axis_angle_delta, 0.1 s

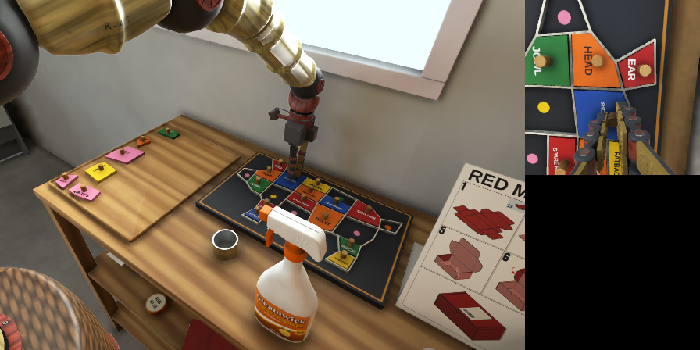R 787 107 908, 1 0 -100, 96 28 1, 10. Base. Camera 216 -310 1450, 57 54 -63, 72 -69 6

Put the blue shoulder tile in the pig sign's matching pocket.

position: -0.1 0.0 -0.3; gripper: 0.0
base: 0.0 0.0 0.0
